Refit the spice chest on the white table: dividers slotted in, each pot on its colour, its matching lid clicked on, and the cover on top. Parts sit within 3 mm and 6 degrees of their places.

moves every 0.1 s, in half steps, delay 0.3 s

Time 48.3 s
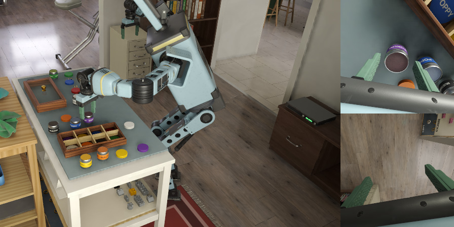C533 R456727841500600500429500430110e514698884 L423760633501600500447500415068e491696598

hold
L500500500500500500477
hold
hold
L500500500
hold
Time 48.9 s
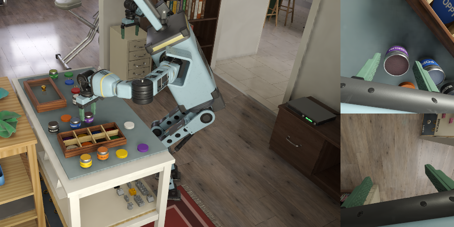C533 R456727841500600500429500430110e514698884 L423761633500600500447500415056e491696598

hold
L500482500e498488500
L500460498
L496432481500498500500
L488422459500494500500
L479440431500492500500
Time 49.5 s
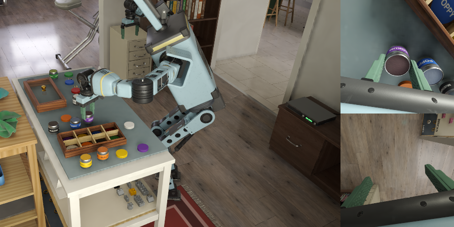C533 R456727841500600500429500430110e514698884 L423757633500600500447500415049e491694598

L471468407500490500500
L467488396500488500500e495492503
L467498396500488500500
L469500398498488500500
L472502405498490500500
